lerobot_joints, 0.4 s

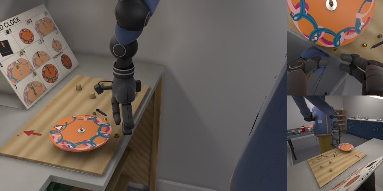R joints 125 1 -123 121 -46 15 -120, 541 123 44, -1 0 -100, 82 -57 0, 24, tips 0 -24 159, 15 23 160, -15 22 160. Torso joints 591. Base. Camera -61 734 631, 57 -66 -49, -75 -67 3
{"j1.pos": 124.5, "j2.pos": 0.7, "j3.pos": -123.3, "j4.pos": 120.8, "j5.pos": -45.9, "j6.pos": 15.1, "j7.pos": -119.7, "grip.pos": 16, "thumb_x.pos": 0.0, "thumb_y.pos": -24.4, "thumb_z.pos": 158.5, "index_x.pos": 15.2, "index_y.pos": 22.7, "index_z.pos": 160.4, "middle_x.pos": -15.2, "middle_y.pos": 22.2, "middle_z.pos": 160.0, "t1.pos": 590.7, "forward.pos": 0.0, "left.pos": 0.0, "turn_left.pos": 0.0}

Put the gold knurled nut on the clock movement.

{"j1.pos": 124.1, "j2.pos": 0.6, "j3.pos": -123.5, "j4.pos": 120.6, "j5.pos": -45.8, "j6.pos": 14.8, "j7.pos": -120.0, "grip.pos": 15, "thumb_x.pos": 0.0, "thumb_y.pos": -22.3, "thumb_z.pos": 158.5, "index_x.pos": 15.2, "index_y.pos": 20.7, "index_z.pos": 160.3, "middle_x.pos": -15.2, "middle_y.pos": 20.8, "middle_z.pos": 159.9, "t1.pos": 590.5, "forward.pos": 0.0, "left.pos": 0.0, "turn_left.pos": 0.0}
